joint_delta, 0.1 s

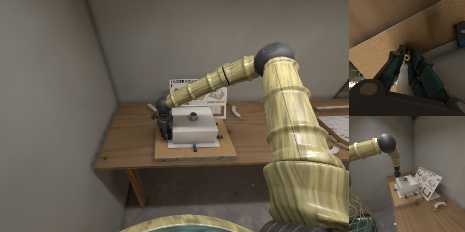R joints 109 36 46 105 -82 -56 -151, 723 -176 921, 0 -1 -100, 53 -85 1, 17. Torso joints 753. Base. Head -19 41. Camera 130 -29 1609, 71 -24 -66, -32 -95 0

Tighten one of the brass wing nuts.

R500500500501500501501483 B500500500
